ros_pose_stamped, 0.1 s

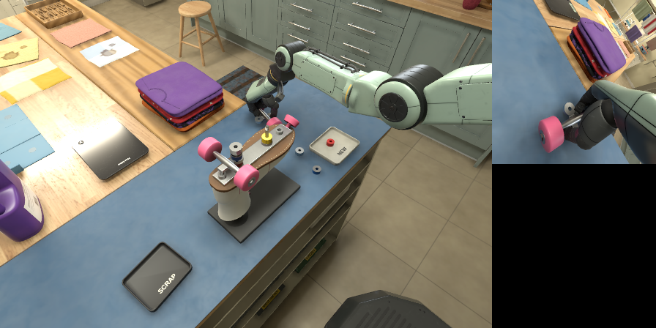R 814 -82 24, -12 -23 -97, 91 37 -20, 10, tips 20 36 148, 21 76 149, 8 54 76, -13 52 67. Camera 269 484 704, 49 -42 -76, -68 -74 -3
pose: {position: {x: 0.8144, y: -0.0825, z: 0.0243}, orientation: {x: 0.545, y: 0.828, z: -0.130, w: 0.015}}
gripper: {position: 0.0101}
thumb: {thumb_x: 0.0202, thumb_y: 0.0356, thumb_z: 0.1476}
index: {index_x: 0.0211, index_y: 0.0756, index_z: 0.1494}
middle: {middle_x: 0.0084, middle_y: 0.0540, middle_z: 0.0756}
ring: {ring_x: -0.0133, ring_y: 0.0522, ring_z: 0.0669}

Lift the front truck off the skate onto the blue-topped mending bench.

pose: {position: {x: 0.8144, y: -0.0825, z: 0.0252}, orientation: {x: 0.545, y: 0.828, z: -0.130, w: 0.015}}
gripper: {position: 0.0109}
thumb: {thumb_x: 0.0201, thumb_y: 0.0349, thumb_z: 0.1476}
index: {index_x: 0.0210, index_y: 0.0755, index_z: 0.1492}
middle: {middle_x: 0.0083, middle_y: 0.0544, middle_z: 0.0753}
ring: {ring_x: -0.0133, ring_y: 0.0522, ring_z: 0.0668}
